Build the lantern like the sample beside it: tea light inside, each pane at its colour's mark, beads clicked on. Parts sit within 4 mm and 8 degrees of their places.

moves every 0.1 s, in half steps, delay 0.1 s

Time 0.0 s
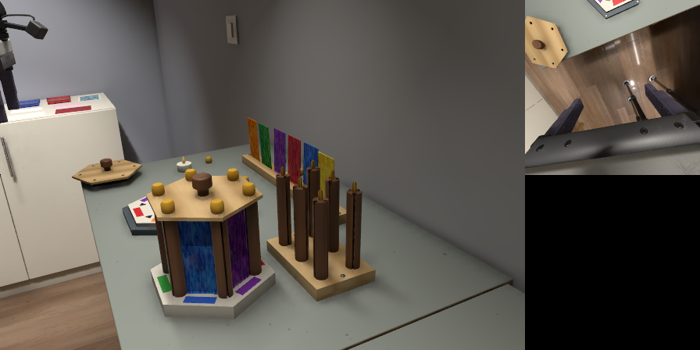C521 R380541451500600501531501405110e296512438

hold
B502502500
B506507500
B513514499
B520521498
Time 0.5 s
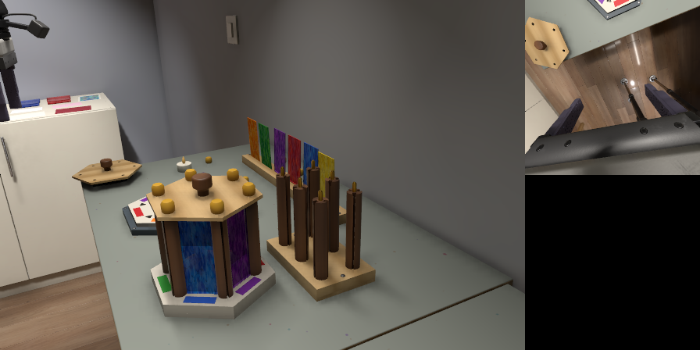C521 R381540454500600501531501405110e298512441

B526527498
B531532498
B536536497
B539539497
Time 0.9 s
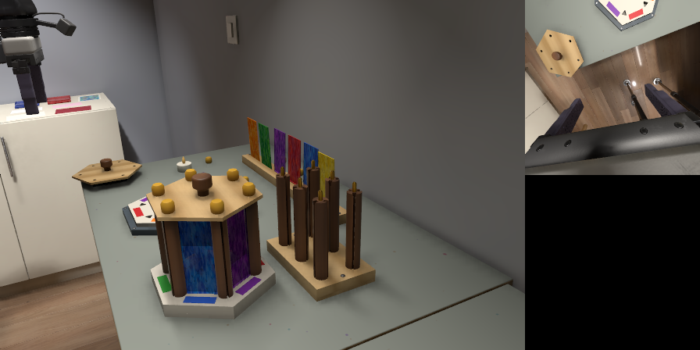C521 R388540467500600501530501405110e304512452

B540542497
B540543497
B540542497
B539539497
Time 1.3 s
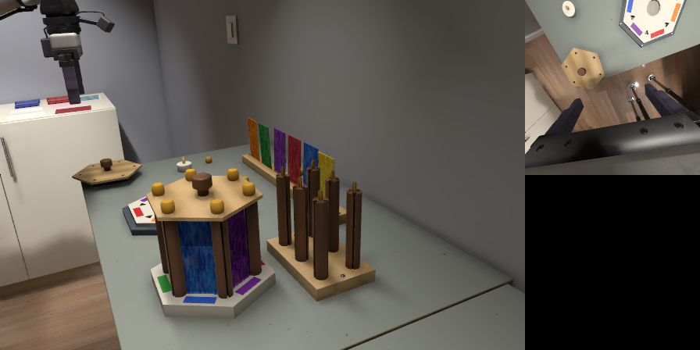C521 R402541490500600501529500404110e318512479

B536536497
B531533498
B526528498
B521522498
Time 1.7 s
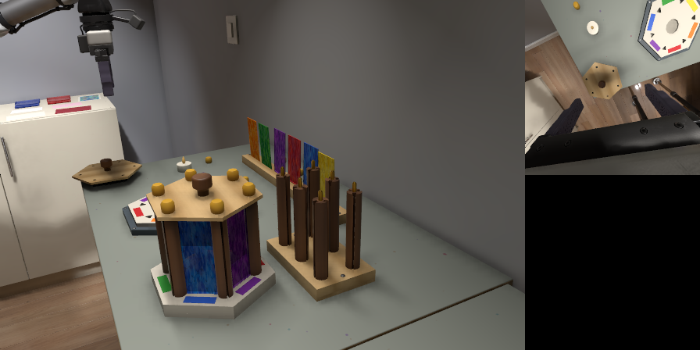C521 R410541505500600501529500404110e326512492

B515515499
B508508500
hold
hold
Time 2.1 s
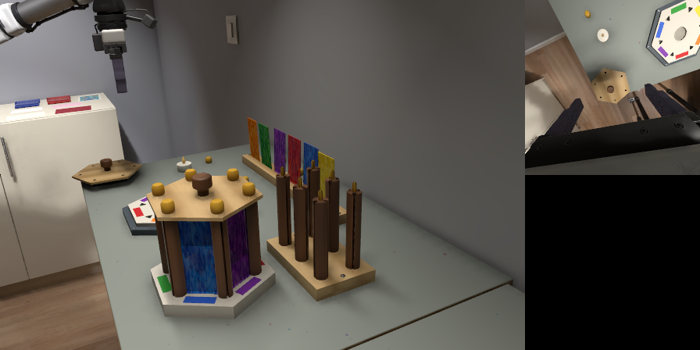C521 R414541512500600501528500404110e330512501

hold
hold
hold
R506490502500494500460e504474498
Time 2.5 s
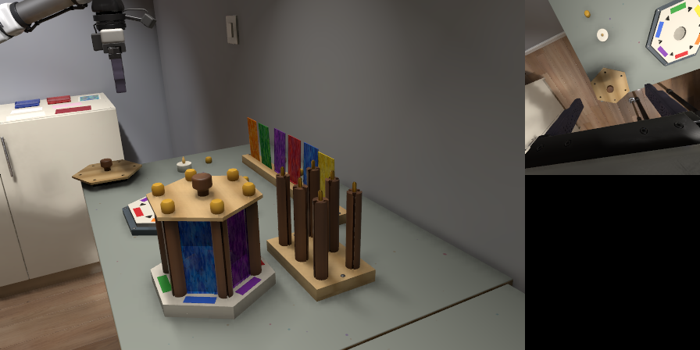C521 R414541511500600501528501404110e330512501

R516484505500488500460e506446494
R528504511500478500460e513436494
R536534514500468500500e519458500
R541552515500464500460e528488509
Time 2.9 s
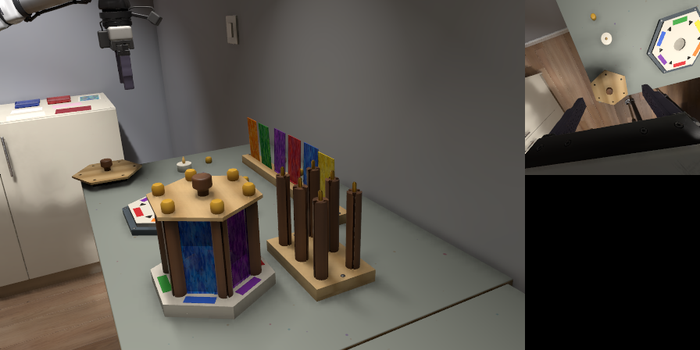C521 R419542513500600500542500409086e333502500

R542554516500464500500
R541554515500464500500
R541552515501464498500
R539554513501464498500
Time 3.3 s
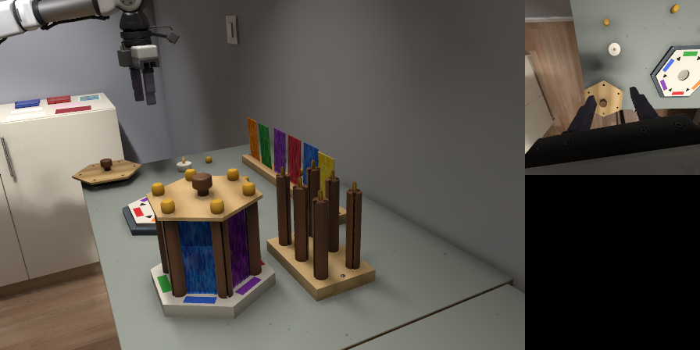C521 R428553516500600500564500423060e340504503

R541554515500464500500
R539556513500464500500
R537556512502464501500
R536558511500464500500
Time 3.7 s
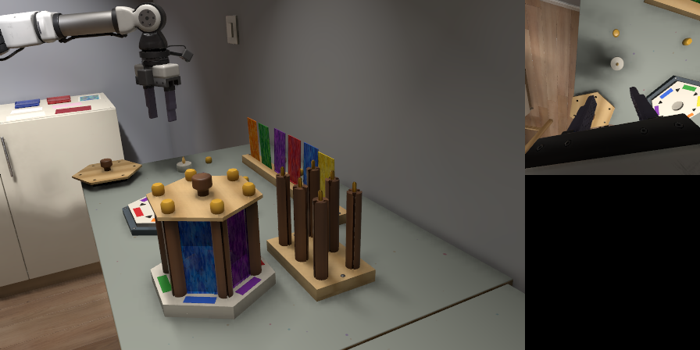C521 R435563519500600500580500440060e346508506

R533558512500464500500
R528562511501464498500
R523562508503464499500
R516560505500470500500
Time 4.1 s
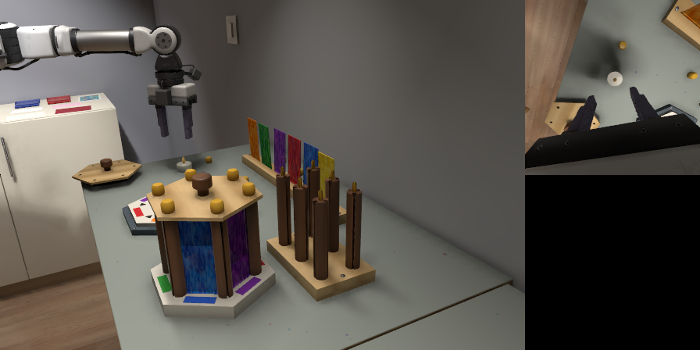C521 R442576521500600500593500463060e353513508

R511554502500476500500
R503534502
hold
hold
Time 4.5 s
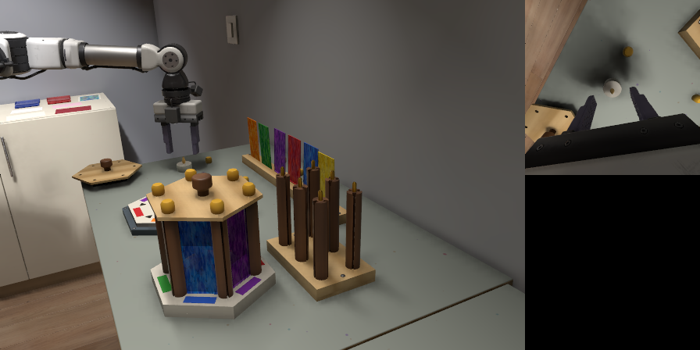C521 R443585522500600500597500476060e356518508

R500498500500500500500
R500502500
R500518500
R500538500
R500548500
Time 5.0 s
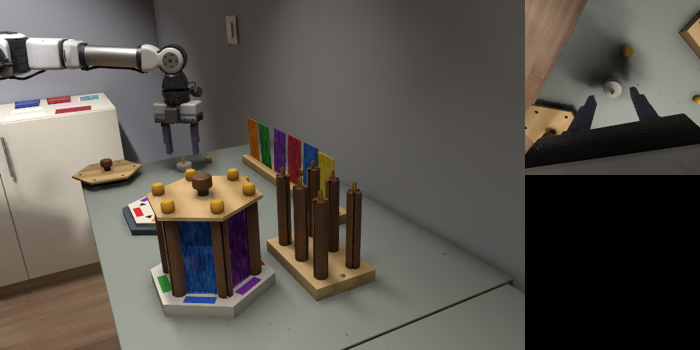C521 R443587522500600500597500477060e356520509

R501544498
R498526499
hold
R500500500
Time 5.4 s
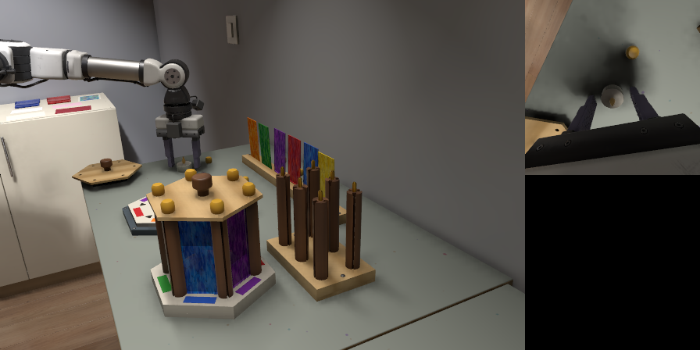C521 R443594522500600500597500477060e356522509

R501500498500500500469
hold
R500500500
hold
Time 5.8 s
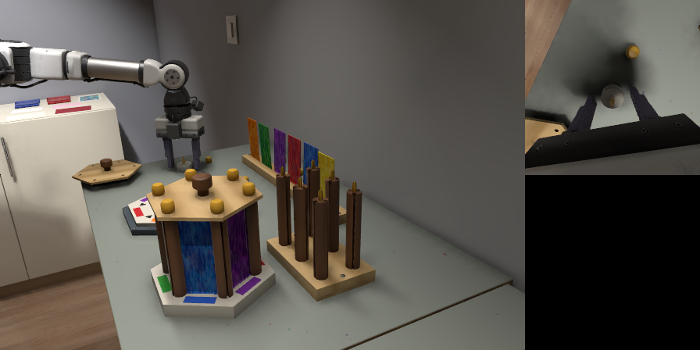C521 R443594522500600500597500477060e356522509

hold
hold
hold
hold
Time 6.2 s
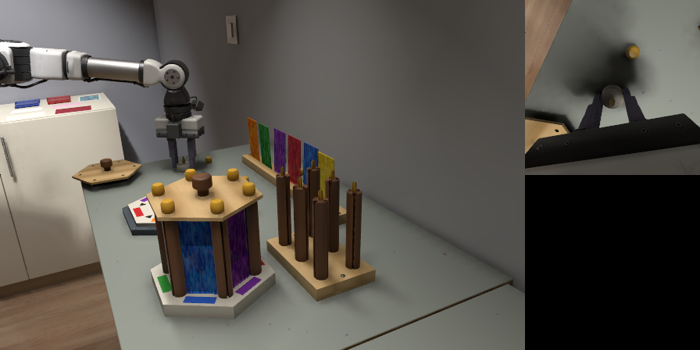C521 R443594522500600500597500477036e356522509

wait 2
R502478489500500500490
R503458473
R505454441
R505468412
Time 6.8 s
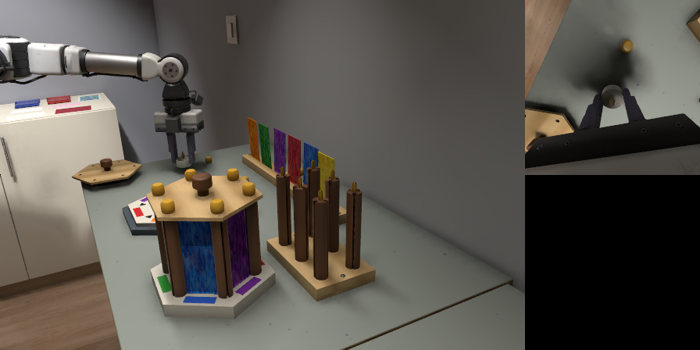C521 R444589518500600500597500477036e356520509

R508482396
R509490391e513496502
R508494388e522502503
R508496388
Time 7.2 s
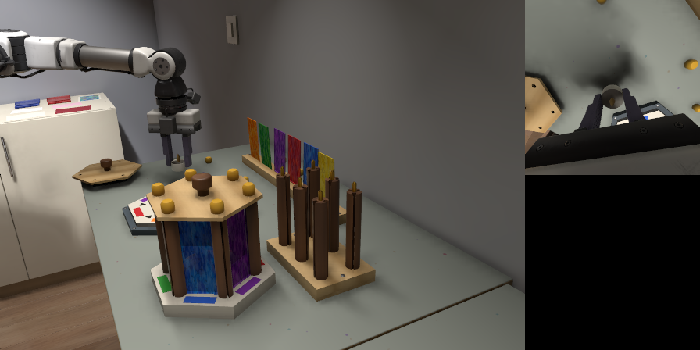C521 R445585497500600500597500477036e357517509

R509494391
R507496390
R507494390
R508498393
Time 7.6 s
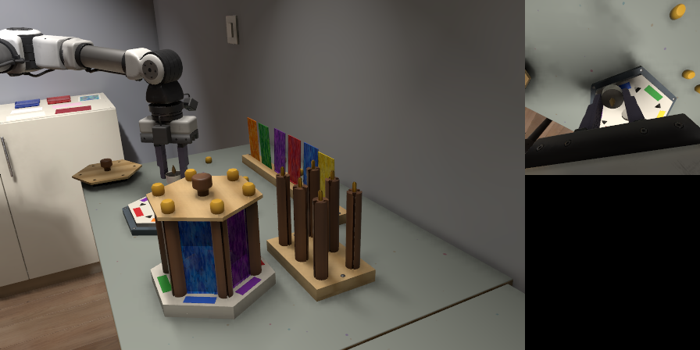C521 R447584474500600500597500477036e364516509

R507510416
R505522441
R502520471
hold
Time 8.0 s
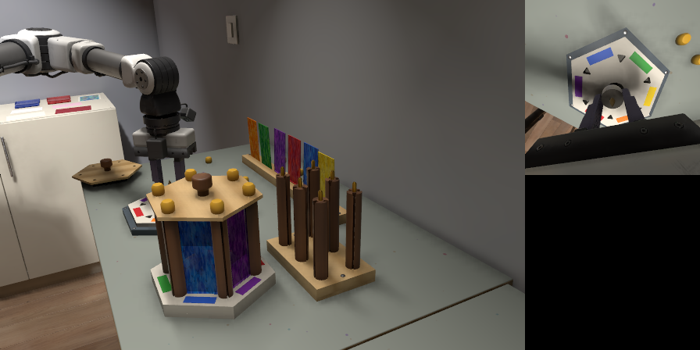C521 R448587458500600500597500476036e375517509

R500500500
hold
hold
R503502502
R503506502
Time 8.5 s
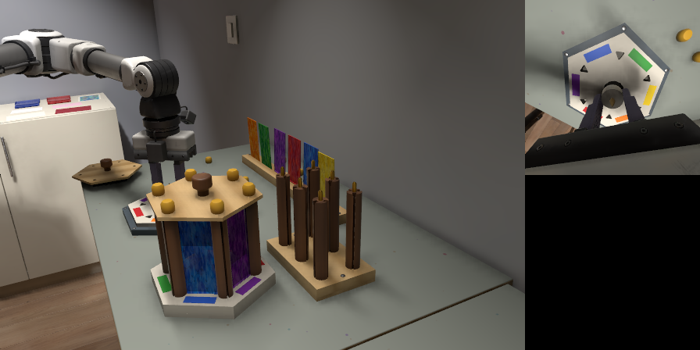C521 R448587458500600500597500477036e376518509

R504508501
R502510501
R500510500
R498510499
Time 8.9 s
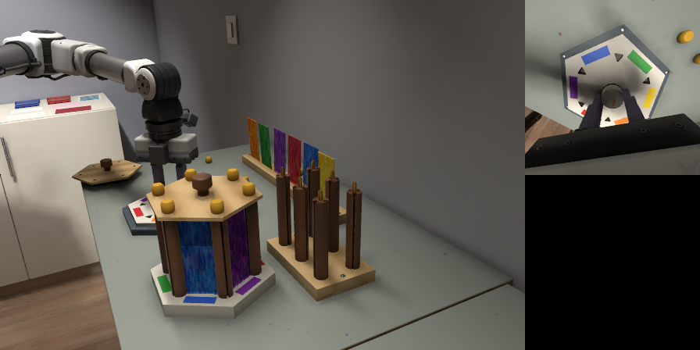C521 R449589458500600500597500477036e376519509

R500510500
R500508500
hold
R500502500
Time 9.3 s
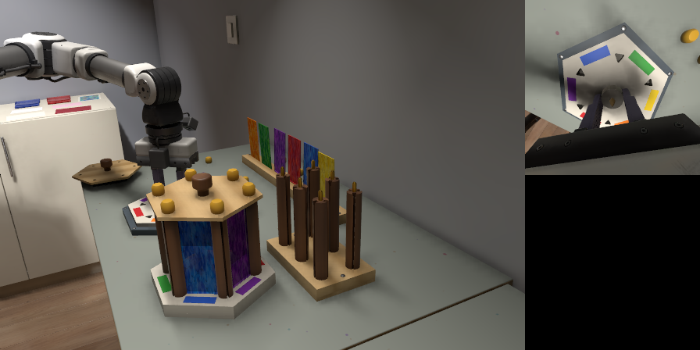C521 R449591458500600500597500477036e376520509

hold
hold
R500500500500498500515
hold
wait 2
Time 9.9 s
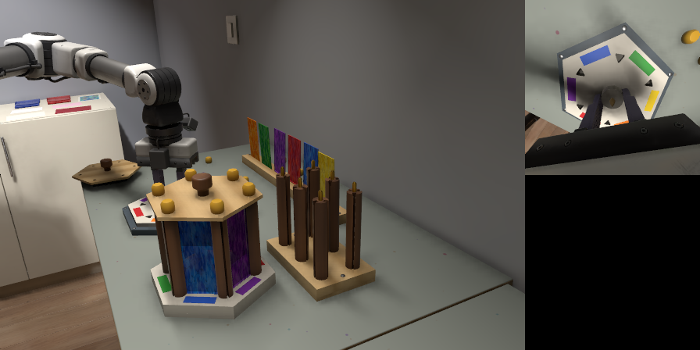C521 R449591458500600500597500477036e376520509

hold
hold
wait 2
R500480500e498498499
R501460498500500500488
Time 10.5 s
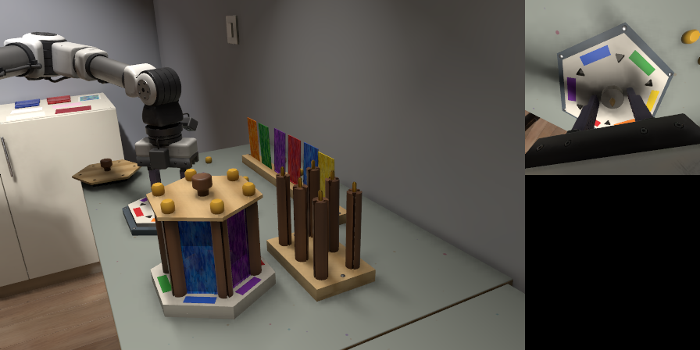C521 R449591458500600500597500477051e376520509

R510444492
R522438481500498500500
R543438463
R563444448500496500500
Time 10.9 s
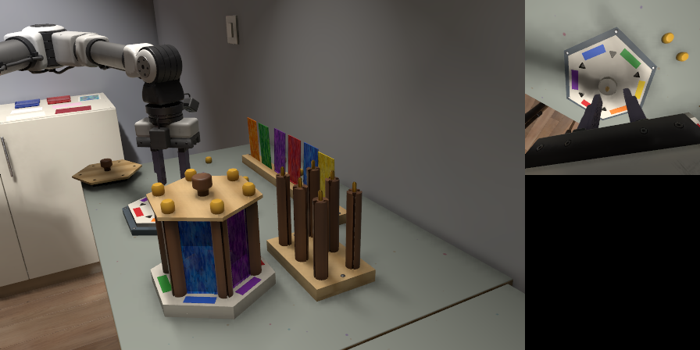C521 R452579455500600500598500478039e379515508

R574452438500496500500
R577458433500496500500
R577462433501496498500
R579462434501496498500
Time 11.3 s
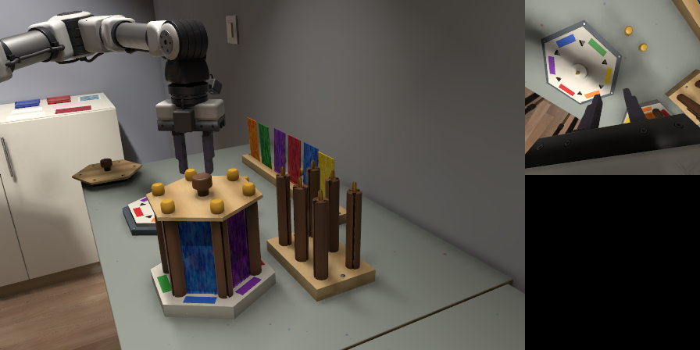C521 R469568441500600500598500481039e403509501

R579462434500496500500
R579462434500496500500
R577462433500494500500
R577460433
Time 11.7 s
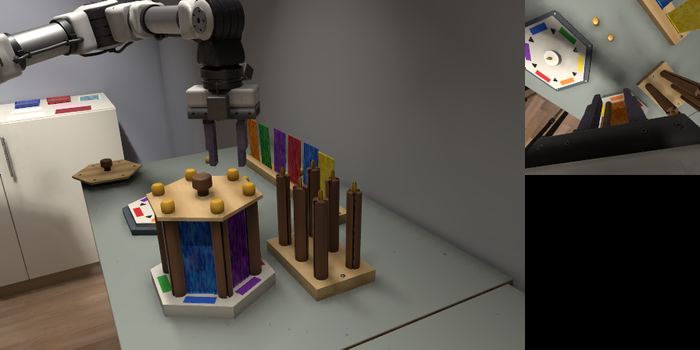C521 R483561429499600500599501484039e417505493

R576460435499496497500
R574466438499496497500
R559488450501496498500
R542510465
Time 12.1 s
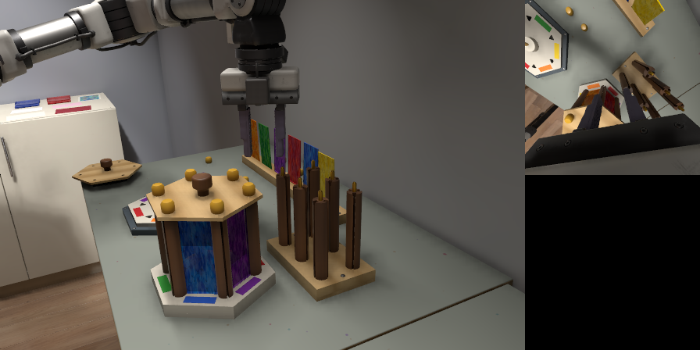C521 R498554416500600500599500487039e432502479

R521514483
hold
hold
hold
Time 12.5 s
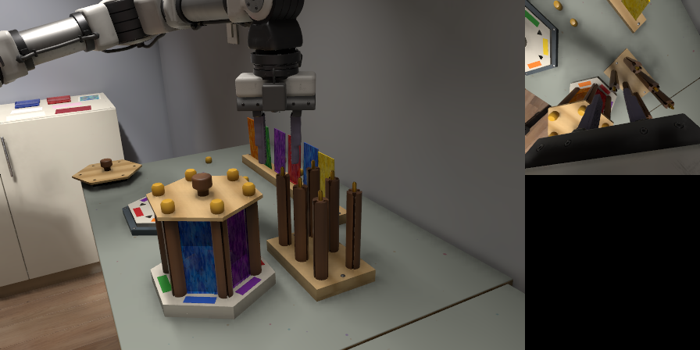C521 R502556412500600501599500487039e437502473

R506530506498496499500
R509558508498492499500
R507574507
R503566502
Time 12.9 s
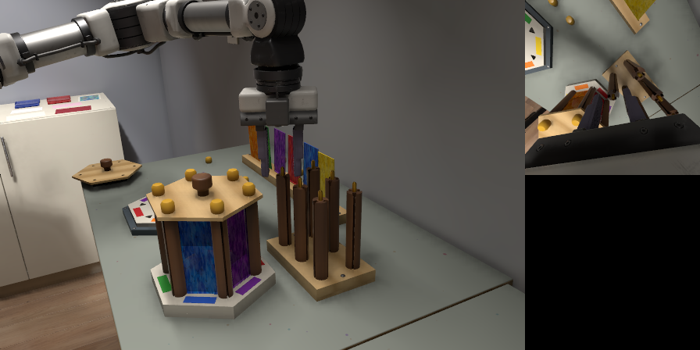C521 R504565413500600500600500491039e437507474

R500542500
hold
hold
R500500500500498500472
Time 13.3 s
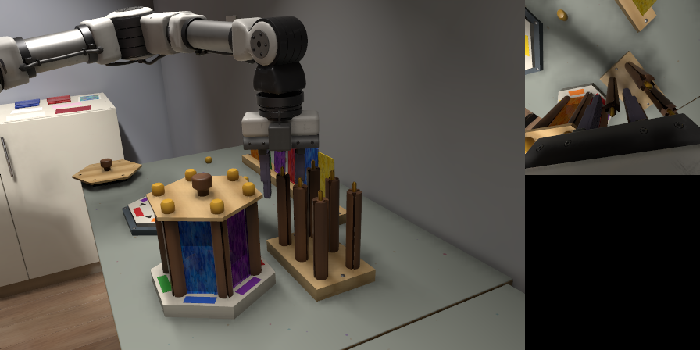C521 R504570413500600500600500491039e438510474

hold
R500500500500500500500
hold
hold
